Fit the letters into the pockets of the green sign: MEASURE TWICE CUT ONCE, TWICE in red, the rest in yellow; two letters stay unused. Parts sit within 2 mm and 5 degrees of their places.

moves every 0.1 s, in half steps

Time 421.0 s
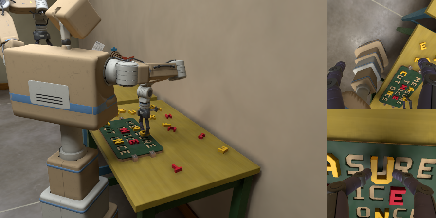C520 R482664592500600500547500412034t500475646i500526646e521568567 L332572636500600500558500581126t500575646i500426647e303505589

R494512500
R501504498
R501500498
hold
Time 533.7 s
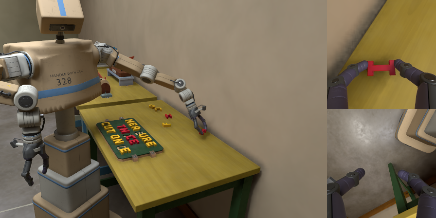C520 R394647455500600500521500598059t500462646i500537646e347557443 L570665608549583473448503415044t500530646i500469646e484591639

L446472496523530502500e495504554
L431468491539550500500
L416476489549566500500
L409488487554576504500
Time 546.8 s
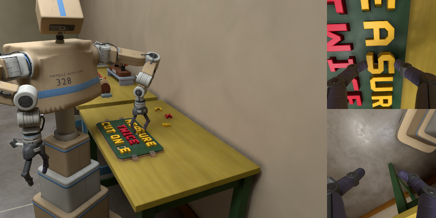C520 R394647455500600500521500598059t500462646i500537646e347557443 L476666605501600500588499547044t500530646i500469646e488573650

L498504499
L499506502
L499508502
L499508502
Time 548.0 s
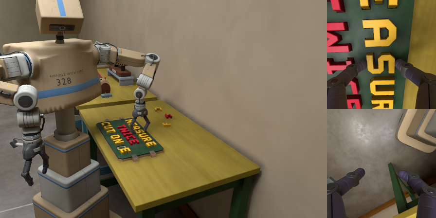C520 R394647455500600500521500598059t500462646i500537646e347557443 L476669604500600500588500547049t500532646i500467646e487575650

L499480504t500506500
L500472511i500497500
L505466526t500501500
L513468561500504500500
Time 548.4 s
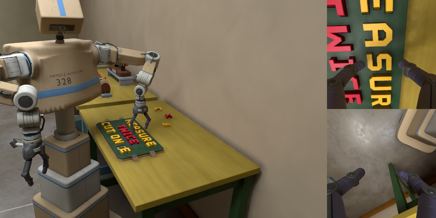C520 R394648455500600500521500598059t500462646i500537646e347557443 L476664607500600500588500547059t500538646i500463646e487572653

L521476598500508500500
L529488627500508500500e449474622
L531496638500508500500
L533498639500510500500
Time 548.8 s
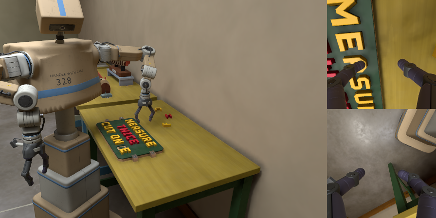C520 R394647455500600500521500598059t500462646i500537646e347556443 L482661630500600500591500542058t500537646i500463646e477567677

L532498641503510499500
L533498643503510499500
L531498642501510498500
L533498643501510498500
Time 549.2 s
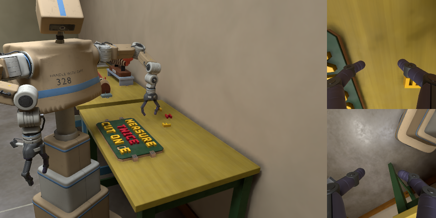C520 R394647455500600500521500598059t500462646i500537646e347557443 L489661660500600500593500536058t500537646i500463646e459565695

L532496641503510499500
L532496641503510499500
L533498639501510498500
L532506636501510498500
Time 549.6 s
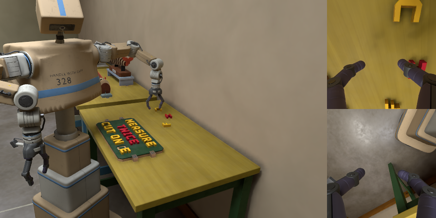C520 R394647455500600500521500598059t500462646i500537646e347557443 L496661689500600499596500530058t500537646i500463646e451563700

L529512627503510499500
L521520596503508499500
L515524561503506499500
L506522530
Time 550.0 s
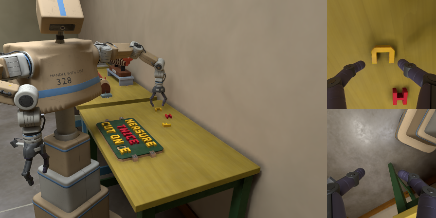C520 R394647455500600500521500598059t500462646i500537646e347557443 L501666711500600499597500524058t500537646i500463646e457565697

L502516507
L499508497
hold
hold
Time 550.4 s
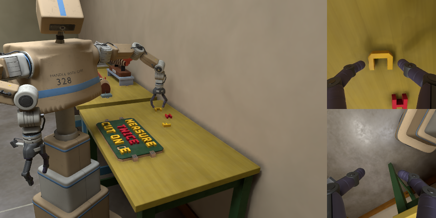C520 R394647455500600500521500598059t500462646i500537646e347557443 L502668712500600500597500524058t500537646i500462646e458566696

hold
hold
hold
L497496497
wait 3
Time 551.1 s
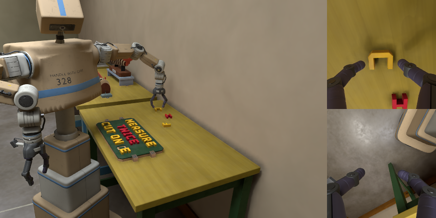C520 R394647455500600500521500598059t500462646i500537646e347557443 L502668712500600500597500524058t500537646i500463646e458566696

L497504497
L497512497498500499500
L497516497
L496512499
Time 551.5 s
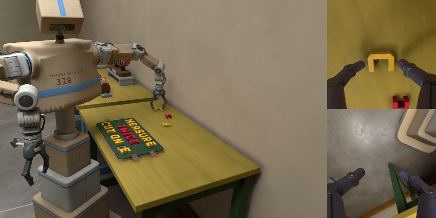C520 R394647455500600500521500598059t500462646i500537646e347557443 L502671711500600499597500524058t500537646i500463646e459567695

hold
L498498499500500500500
hold
hold
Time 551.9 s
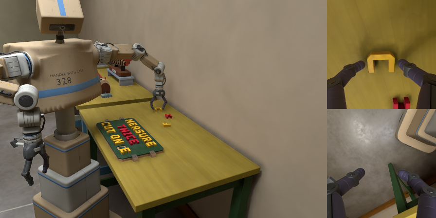C520 R394647455500600500521500598059t500462646i500537646e347557443 L502672711500600499597500524058t500537646i500463646e460568695

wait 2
L497498501t500495500i500505500
L497500501
L496500500t500495500
Lt500495500i500505500
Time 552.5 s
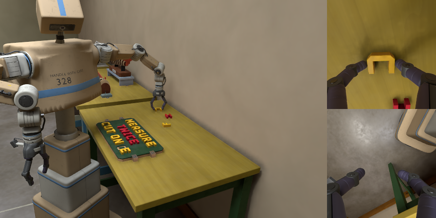C520 R394647455500600500521500598059t500462646i500537646e347557443 L501672711500600499597500524049t500532646i500467646e460568695

Lt500495500i500505500
L498494499t500499500i500501500
L498486499t500495499i500508499
L498474499t500490497i500515496
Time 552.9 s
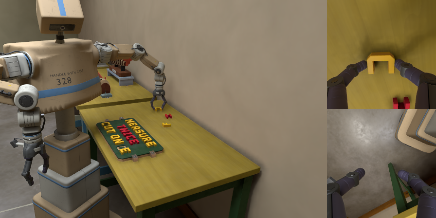C520 R394647455500600500521500598059t500462646i500537646e347557443 L501671711500600500597500524046t500531646i500468647e459567695

L495460490t500486496i500521494
L491452473i500520495
L478456440500498500500t500486497i500520495
L468466404500496500500
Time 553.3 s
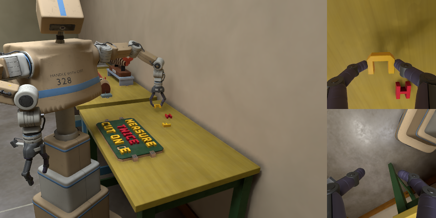C520 R394647455500600500521500598059t500462646i500537646e347557443 L499662702501600500597499525044t500530646i500469646e453564699

L461480378500494500500
L457492366499494502500
L455498359499494502500
L455498359499492502500
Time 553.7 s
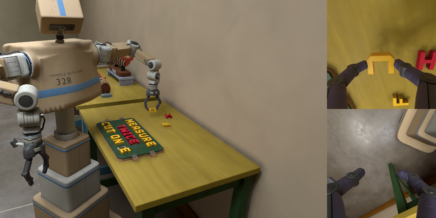C520 R394647455500600500521500598059t500462646i500537646e347557443 L490661674501600501596499529044t500529646i500469646e451563700

L454498356497492501500
L455498359497494501500
L454498356497494501500
L455498361499494502500e591520417
